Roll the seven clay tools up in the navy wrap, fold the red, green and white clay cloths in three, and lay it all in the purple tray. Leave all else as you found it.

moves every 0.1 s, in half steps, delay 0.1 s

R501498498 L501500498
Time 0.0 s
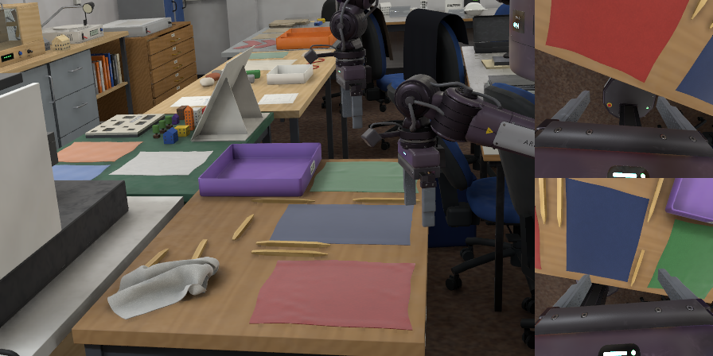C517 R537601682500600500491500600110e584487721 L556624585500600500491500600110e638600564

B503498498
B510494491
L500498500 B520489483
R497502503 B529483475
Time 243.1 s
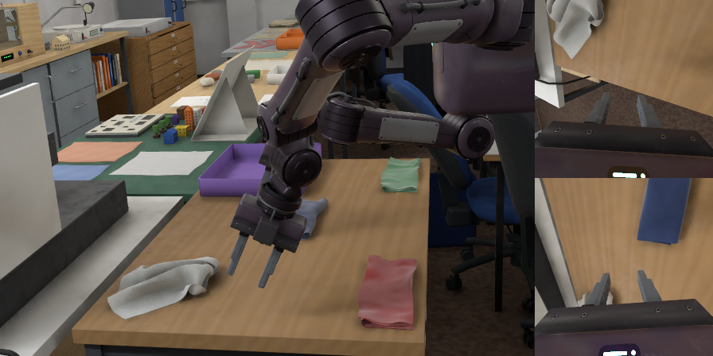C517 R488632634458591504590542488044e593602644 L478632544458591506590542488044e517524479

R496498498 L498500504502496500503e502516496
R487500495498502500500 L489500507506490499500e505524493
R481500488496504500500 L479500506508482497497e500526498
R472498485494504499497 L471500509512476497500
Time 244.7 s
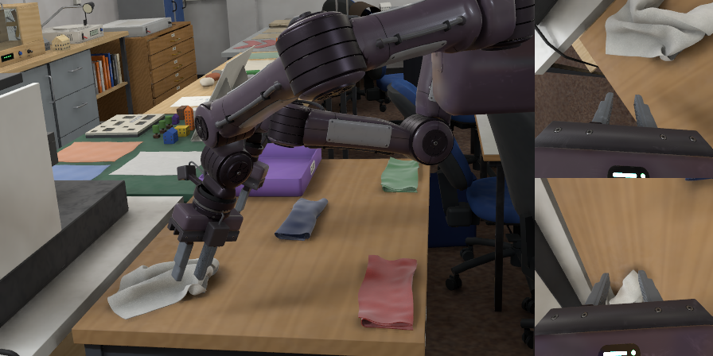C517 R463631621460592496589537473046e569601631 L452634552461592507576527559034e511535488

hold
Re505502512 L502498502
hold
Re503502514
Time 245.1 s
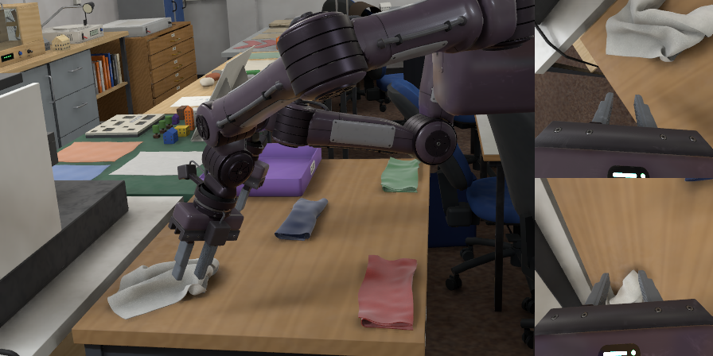C517 R463631621460592496589537473046e571601634 L453633552461592507576527559034e511535488

hold
Re499500512
hold
Re493498511
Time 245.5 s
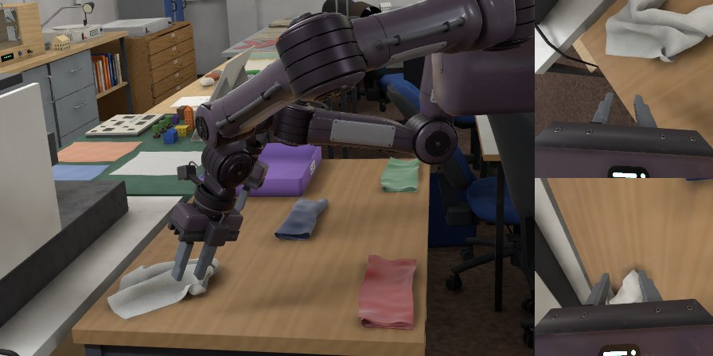C517 R463631621460592496589537473046e572602637 L453633552461592507576527559034e511535488

hold
R496500498e483496508 L496500502502496500503
R481500488496502498500e468492499 L481502510508484497500
R464502482494504499500 L465506516512472495500
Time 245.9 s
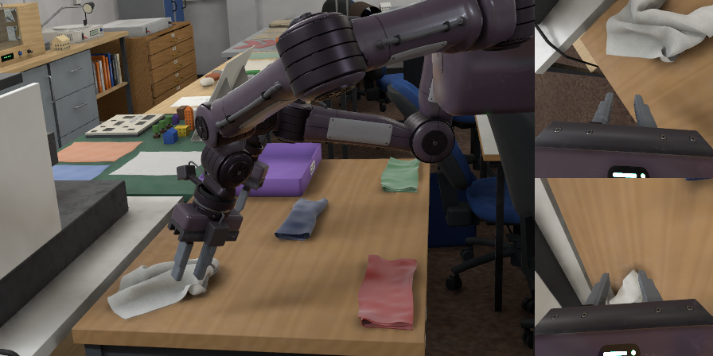C517 R462631621460592496589537473046e571601639 L452633552461592507575527560034e511535488

R455506476492504499500 L460510518514468495500
R453510473492504497500 L462514518512468497503
R453512473492504497500 L462514520512470497495
R453512471492502499500 L462516520512470495500
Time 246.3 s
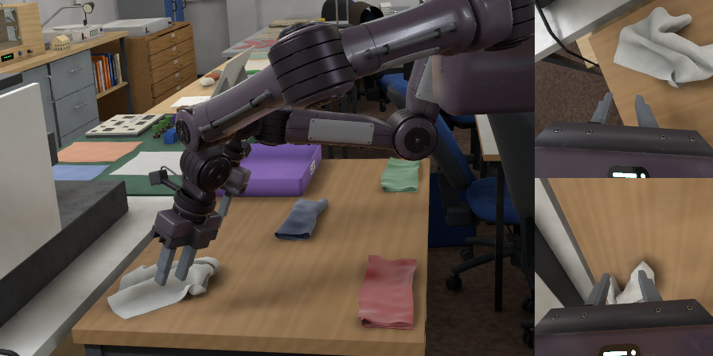C517 R451633615462592491589533468046e559597635 L442637557463593507558517580037e507540497

R453512471492502499500 L462518520512468495500
R453512473492504497500 L462518522512468495505
R453512473492504497500 L462518520512470497500
R455512472492502499500 L466516518510472497500
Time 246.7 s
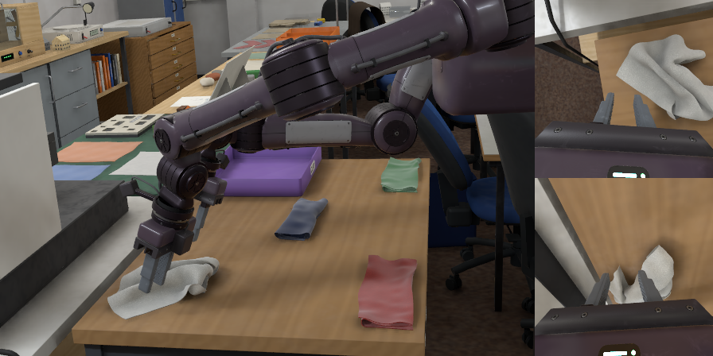C517 R440637608464592486589529464046e548591631 L433641561466594507537507592032e505546508

R463510476494502499500 L473514515508474497500
R474506483496502498500 L479508514508480497500
R485502491 L489504507504490500500
R496500498 L496500502502496500500
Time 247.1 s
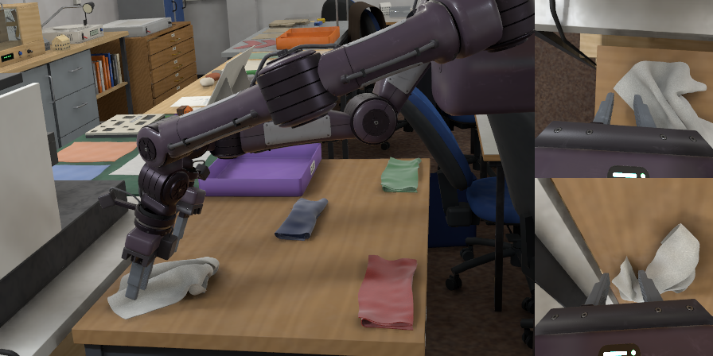C517 R433639604466592483589526462046e541587629 L427644564467594507522500598032e504549515

R502498500498500502500 L502498502500498500500
hold
R502498500500500500500
hold
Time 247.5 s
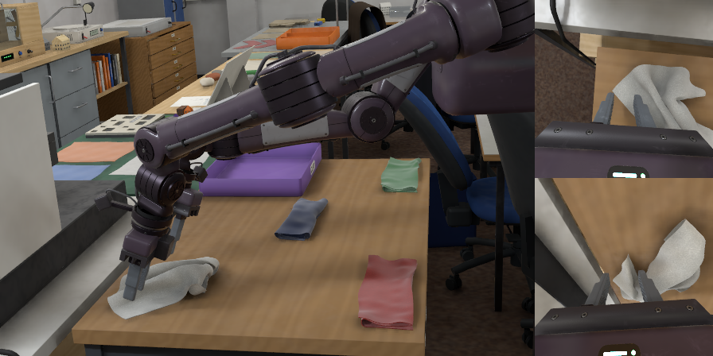C517 R432639603465592482588526461046e540586629 L427645564467594507520500598032e504549517

R502498502
hold
hold
R506498501 L504496500
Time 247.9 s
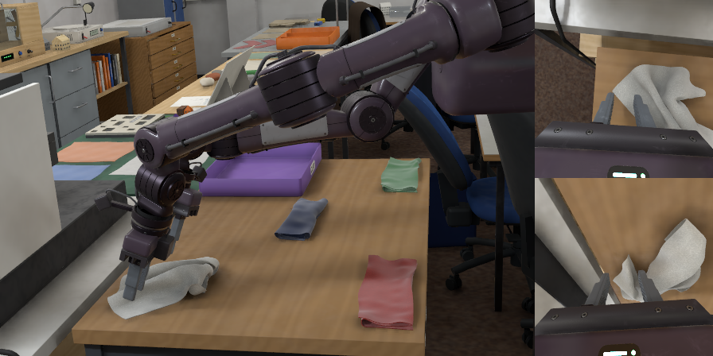C517 R431639603465592483588526461046e540586629 L426645564467594507520500598032e504549517

L504494500
R504498502
R502496502
hold
R502498502500500500496
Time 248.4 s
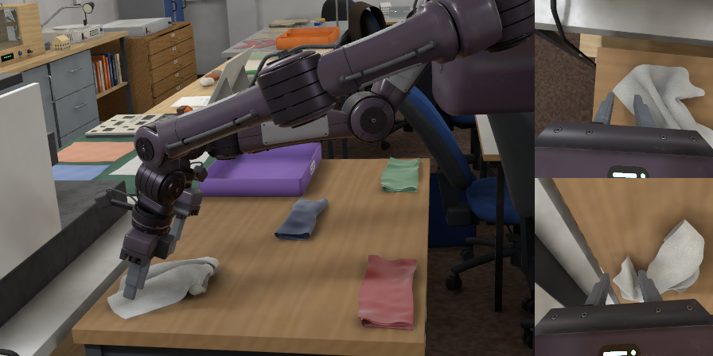C517 R432639603465592483588526461046e541586629 L427644564467594507520500598032e504549516

L504500502
R502500500 L502500502
R500506500500500500506 L500504502
R498512498502500498500 L498508502
R494516499504500496500 L498512502
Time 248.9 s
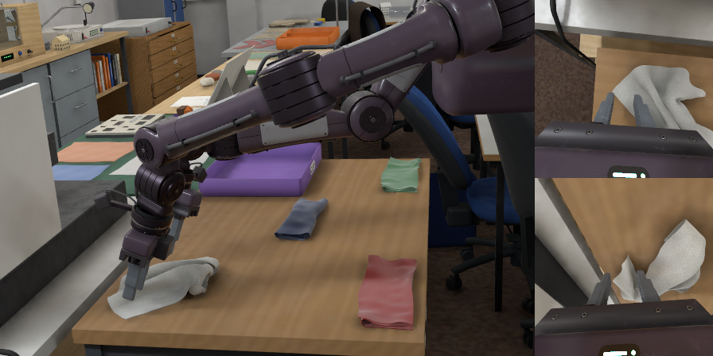C517 R431640603466592483589526461042e540586629 L426645564467594507520500598032e504550517

R492520497 L496516502
R494522497502500498500 L496518502
R496522496504500496500 L496516504500500502500
R496520496 L496512502
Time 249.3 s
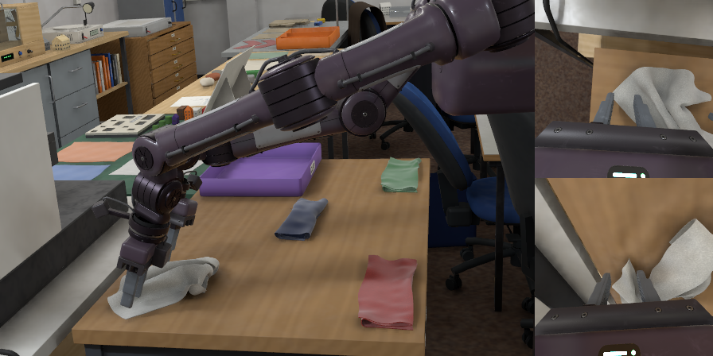C517 R429646602469594485589524462042e534581628 L424649565467594507520500598032e504552522

R496518498502502498500 L498512502
R500514500 L500512502
R502510500 L502510502
R504510502500500500500 L504508500
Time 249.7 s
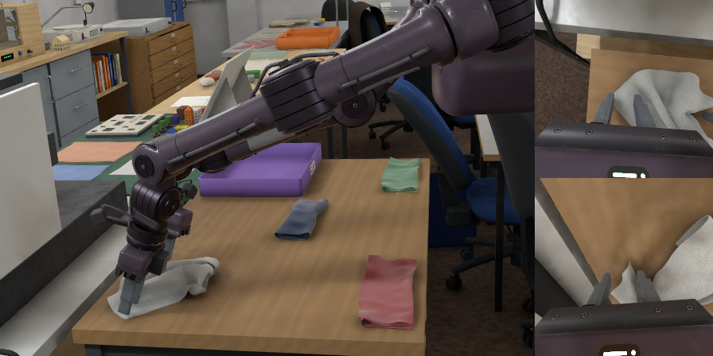C517 R428650602470595487590523462042e531577627 L423652566466594507520500598032e505554526

R504506502 L504506500
R504504502
R504502502500500500496 L506504499500500500497
L506504501
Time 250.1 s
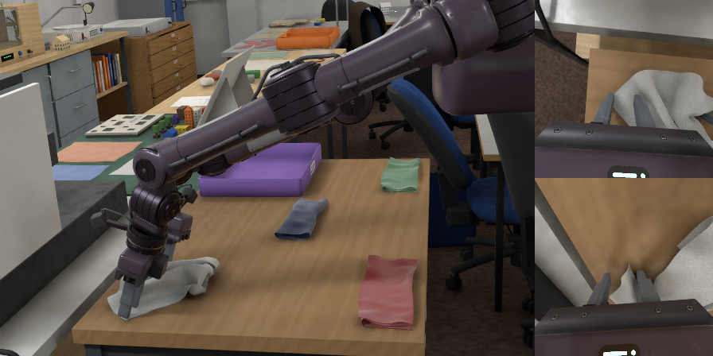C517 R428652602471595487590522462042e530575627 L423654566466594507520500598032e505555528

R504500500500500500491 L506504501500500500492
L506504503
R506498501500500500486 L507504505500500500490
R506498501 L509504505
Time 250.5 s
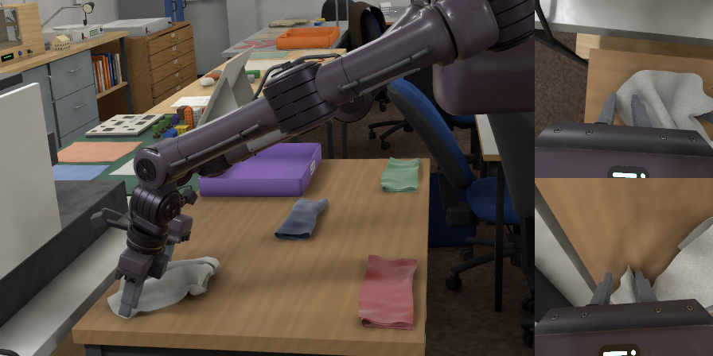C517 R428652601471595487590522462028e530575627 L423654566466594507520500598019e505555528

R506500501500500500495 L509504505500500498497
L509504505
R506498501500500500495 L509504505502500500497
L509504505
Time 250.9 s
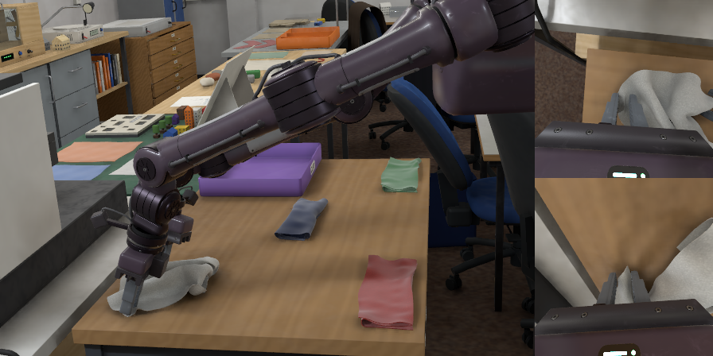C517 R428653601471595487590522462018e530576627 L423654567466594507520500598013e505555529

R506498499500500500494 L508504503500500500496
R506500499 L509504505
R506500501500500500497 L509504505500500498497
R506498501 L511504507
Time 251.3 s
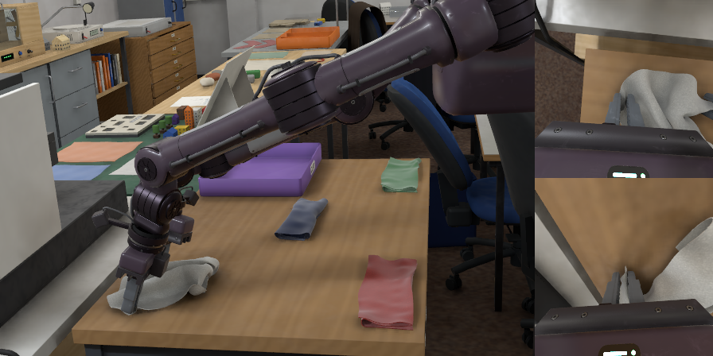C517 R428653601471595487590522462008e530576627 L423654568466594507519500598004e505555530

R506498501500500500497 L511504505
L509504505
R506498501 L509504505500502500495
R506498501 L511504505
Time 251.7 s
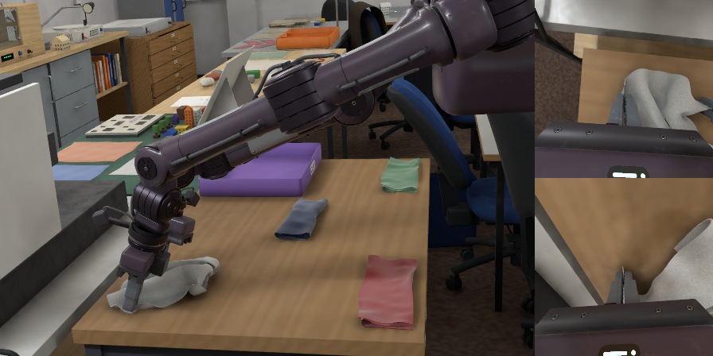C517 R429653601471595487590522462003e531577627 L423654569466594507520500598002e506555531

L510504503
R504498502
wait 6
R504496502 L508502503
R506492501500498502500 L510498503
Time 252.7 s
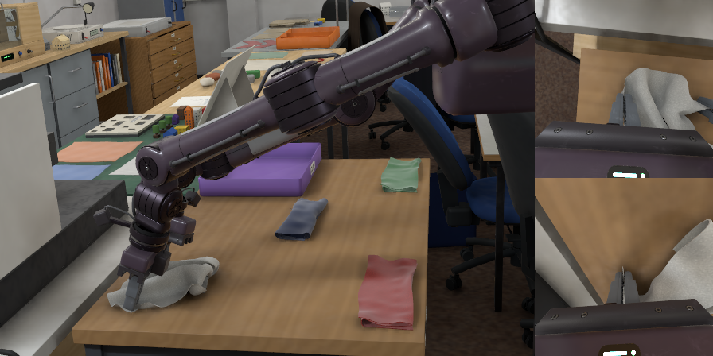C517 R429653601471595487590522462003e531577627 L423654570466594507520500598002e506555531

R506484501500498504500 L510490501502500500500e497490492
R508476503503496506500e511516513 L510476497502498502500
R511464505505492510500e518520516 L510462497501500506500
R513458509507486511500 L514456499501504506500
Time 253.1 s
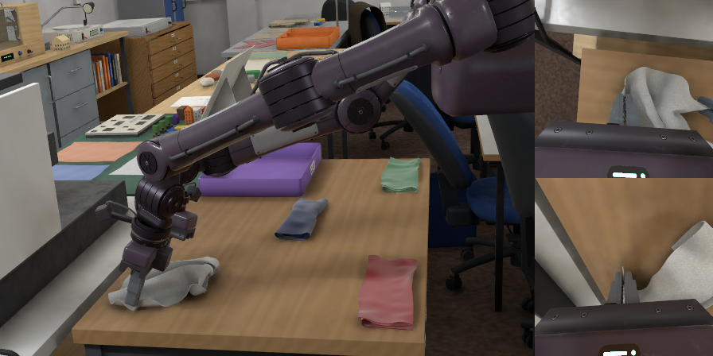C517 R430650602468594488590526465003e534581628 L424651570465593507520500598002e504553526

R515456511509482511500 L514454501501508506500
R517454512513478513500 L516454500499510508500
R520452514515474512500 L514452501499512510500
R520452516517472512500 L516450500499512508500
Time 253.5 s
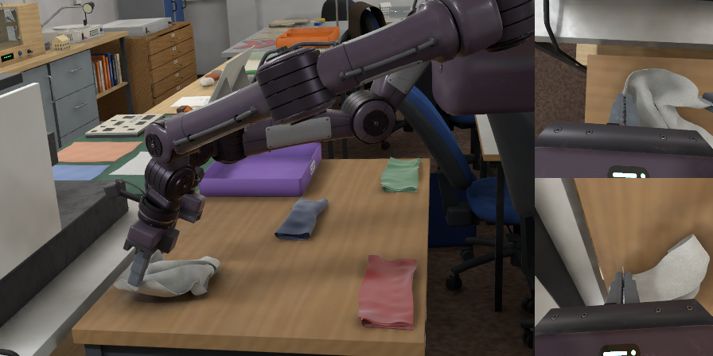C517 R433638604460591490591538484003e543588634 L427639570459591510527501596002e504547512

R520452516517472512500 L516450500499512508500
R520452516517474512500 L516452500499512510500
R520452514517474512500 L514450501497512510500
R522452514519474510500 L514452501497512508500e502472478
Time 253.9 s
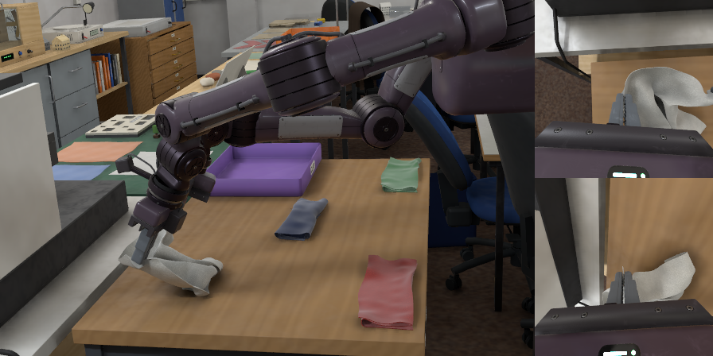C517 R437628607453588494588547509003e548592640 L430629570454588513535505593002e505542503

R522452516521474510500 L516452502497512510500
R522454514521474510500 L520452502497512510500
R525452511521476508500 L524452500495512509500
R531450509521476508500 L528450499493512509500
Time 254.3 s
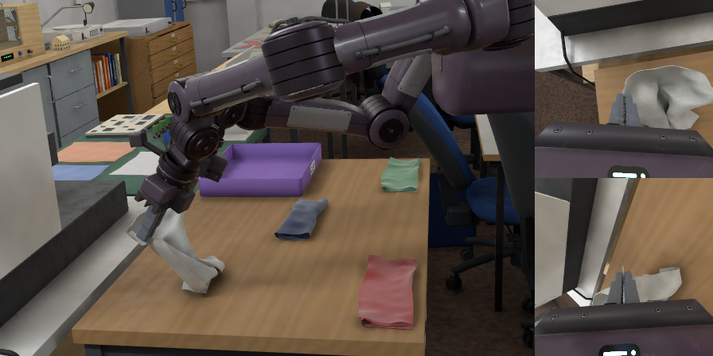C517 R441619610448585498581550531003e550593645 L433619570449585515543509590002e506537498

R533452509521476506500 L530452501491512509500
R533454509523476506500 L530452501491512509500
R533454509525476506500 L532452501491512509500e505470489
R533454509525476506500 L532452501491512509500
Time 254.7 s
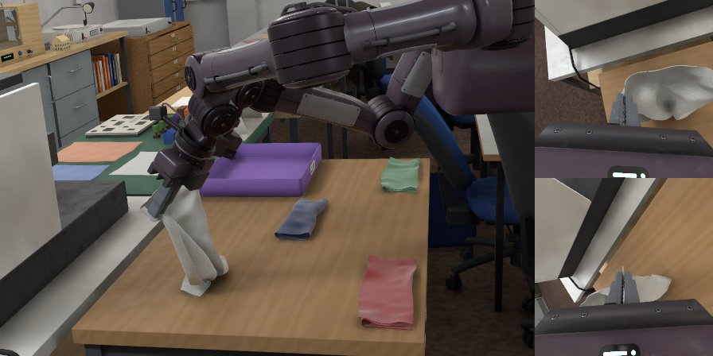C517 R448608612443582502570547553003e553594648 L440609570445582515550518585002e508532493

R533452509522476504500 L532454501489512507500
R533452509524476504500 L530452501489512509500
R533452507524478504500e498502484 L532452501491512509500
R533454507524478504500e500504480 L532452501491512509500
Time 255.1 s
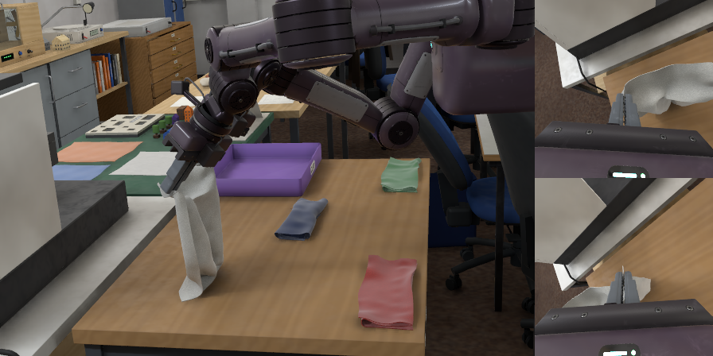C517 R456597614439579507555536575003e556595647 L447597570440579514557529577002e510525489

R533452507524478504500e502506478 L532452501489512509500
R535452508526478503500e504504476 L532452503489512507500
R537456508524480504500 L534454501489510507500
R539462504522482502500 L536460498491510507500
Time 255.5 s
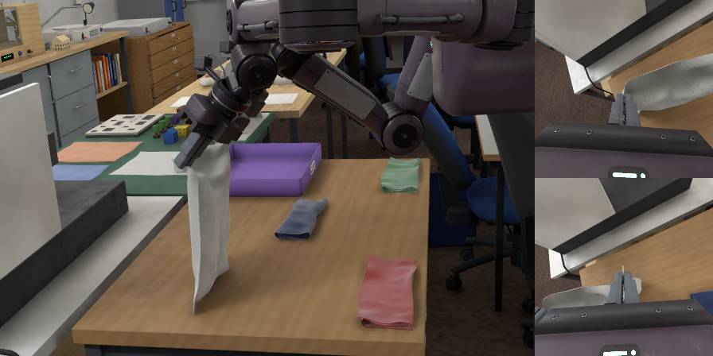C517 R462587615436576511542523588003e557597643 L453588570437576514561537570002e511521488

R544470499520484500500 L544470497492508505500
R552478497516486498500 L552478493494506503500
R558486494512486499500 L557486490494506503500e508476495
R561492492510488499500 L559490490494504503500e508460499
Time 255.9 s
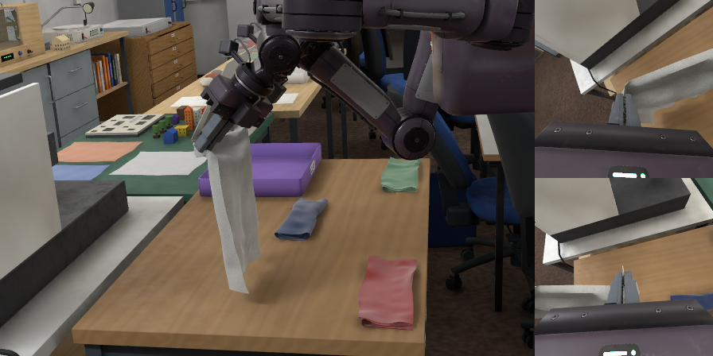C517 R474581614434574513529510595003e564599636 L465582568435575514564544564002e513516486

R561494490510490497500 L561492492494504501500e509450505
R559494492510490497500 L559494492496504500500e511446507
R552494495508492497500e531506485 L551494491496504500500e511450507
R542496496506494497500e525504485 L543494492e511460509
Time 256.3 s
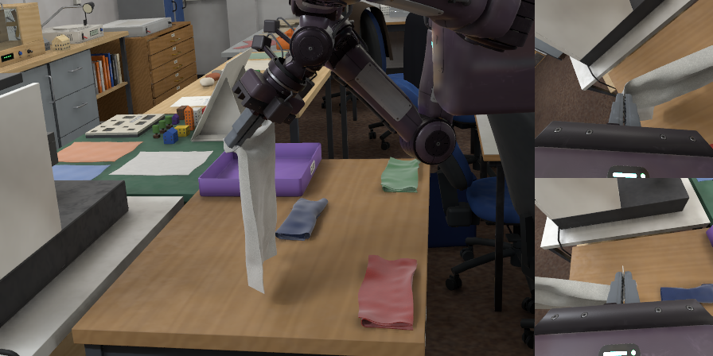C517 R487580612434574513522503598003e572601633 L477580566434574514565546560002e515504487

R528498495504496500500e515502490 L528498495498502498500e507472509
R514498499502498500500e506500497 L514498499e505480508
hold
hold
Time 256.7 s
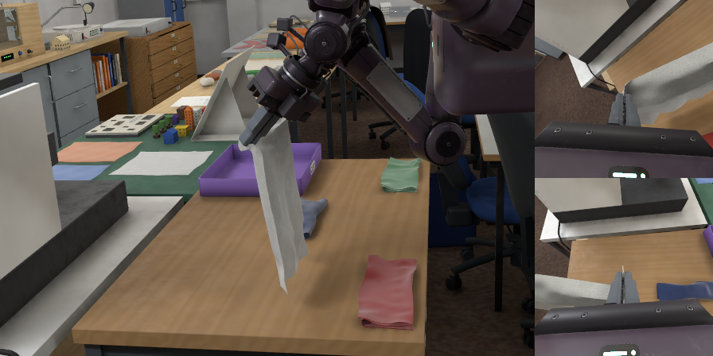C517 R490580612434574513520501598003e575602632 L481580565435575514566546559002e517499489

hold
hold
hold
R504498502
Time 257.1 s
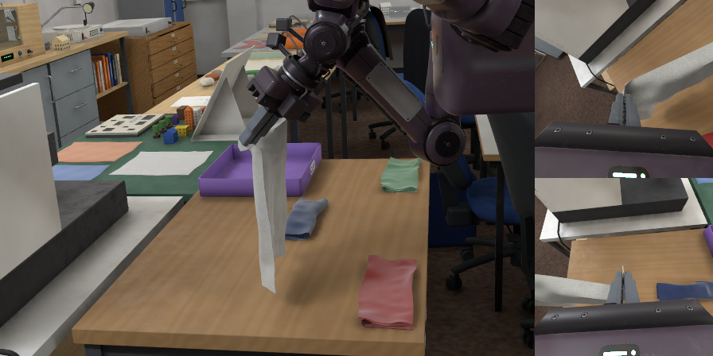C517 R490580612434574513520501598003e575602632 L481580565435575514566546559002e517499489

hold
hold
L502498502498500502500
hold
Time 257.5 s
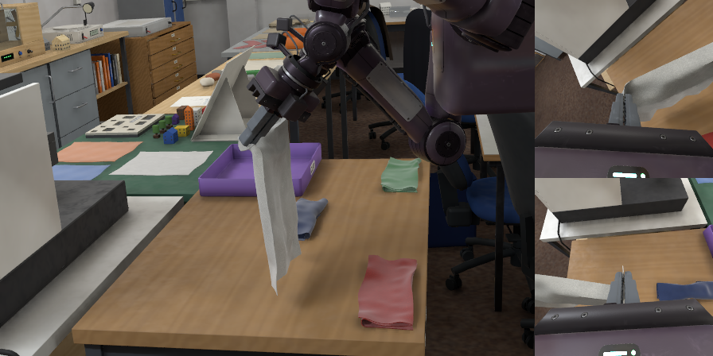C517 R490580612434574513520501598003e575602632 L481580565435575514566546559002e517500488

hold
hold
hold
hold
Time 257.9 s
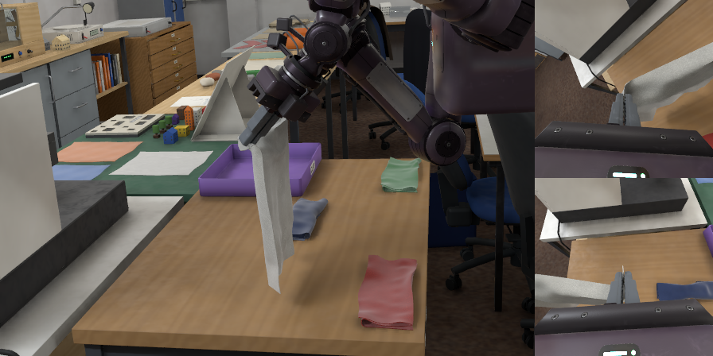C517 R490580612434574513520501598003e575602632 L481580565435575513566547559002e516499489

hold
hold
hold
hold
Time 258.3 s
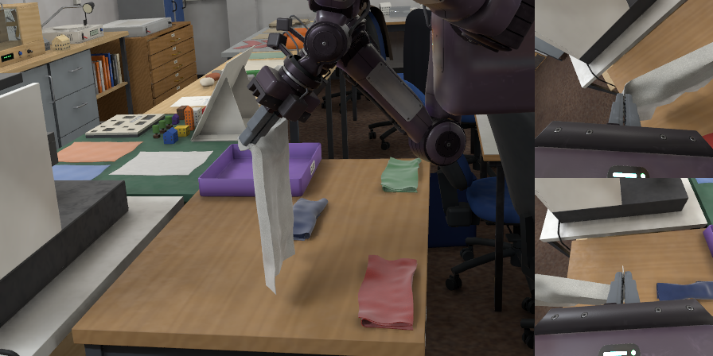C517 R490580612434574513520501598003e575602632 L481580565435575513566547559002e516499489

hold
hold
hold
hold
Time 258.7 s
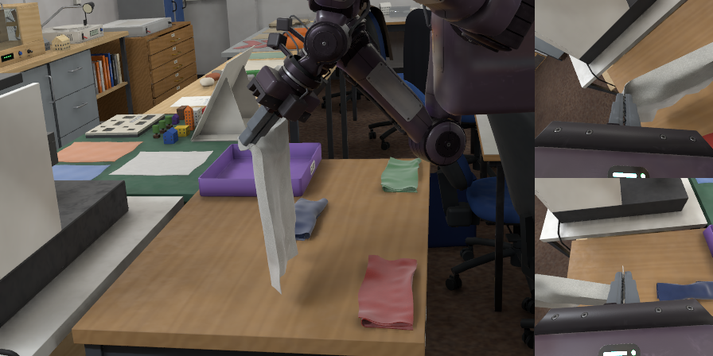C517 R490580612434574513520501598003e575602632 L481580565435575513566547559002e516499489

hold
hold
hold
hold
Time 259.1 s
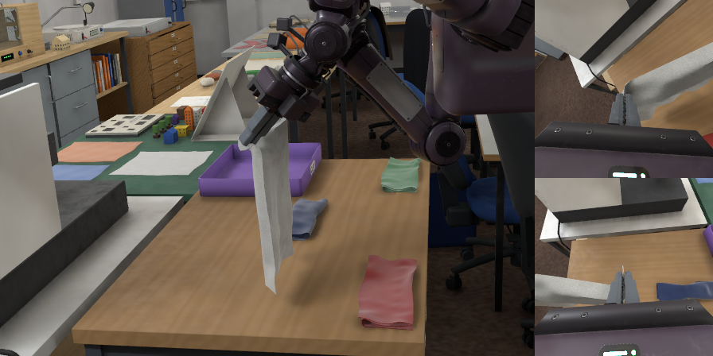C517 R490580612434574513520501598003e575602632 L481580565435575513566547559002e516499489

hold
hold
hold
hold
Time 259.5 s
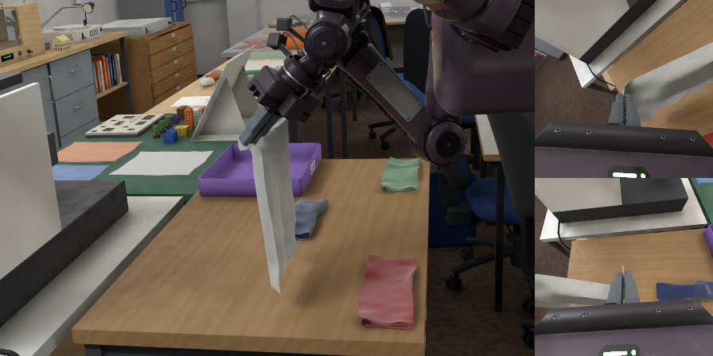C517 R490580612434574513520501598003e575602632 L481580565435575513566547559002e516499489

hold
hold
hold
hold
